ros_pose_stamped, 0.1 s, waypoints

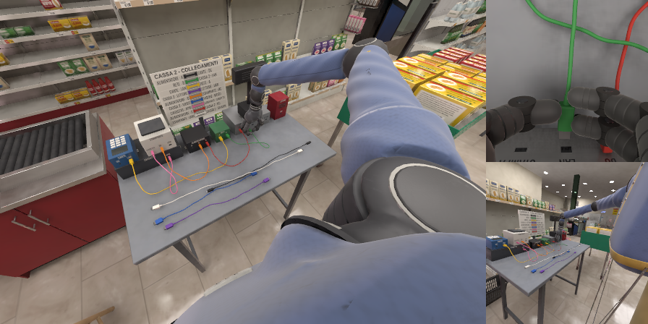R 794 -606 37, 8 6 -99, 9 99 7, 7, tips 0 -17 158, 15 10 160, -15 15 160. Base. Head -36 50. Camera 120 -55 787, 52 -38 -77, -59 -81 0
pose: {position: {x: 0.7942, y: -0.6058, z: 0.0371}, orientation: {x: 0.047, y: 0.998, z: 0.033, w: 0.039}}
gripper: {position: 0.0069}
thumb: {thumb_x: 0.0000, thumb_y: -0.0169, thumb_z: 0.1576}
index: {index_x: 0.0152, index_y: 0.0096, index_z: 0.1601}
middle: {middle_x: -0.0152, middle_y: 0.0154, middle_z: 0.1603}
base: {forward: 0.0000, left: 0.0000, turn_left: 0.000}
head: {pan: -0.630, tilt: 0.868}

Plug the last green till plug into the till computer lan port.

pose: {position: {x: 0.8082, y: -0.6036, z: 0.0371}, orientation: {x: 0.047, y: 0.998, z: 0.032, w: 0.040}}
gripper: {position: 0.0000}
thumb: {thumb_x: 0.0000, thumb_y: -0.0050, thumb_z: 0.1514}
index: {index_x: 0.0152, index_y: -0.0015, index_z: 0.1539}
middle: {middle_x: -0.0152, middle_y: 0.0040, middle_z: 0.1540}
base: {forward: 0.0001, left: 0.0007, turn_left: 0.000}
head: {pan: -0.619, tilt: 0.867}
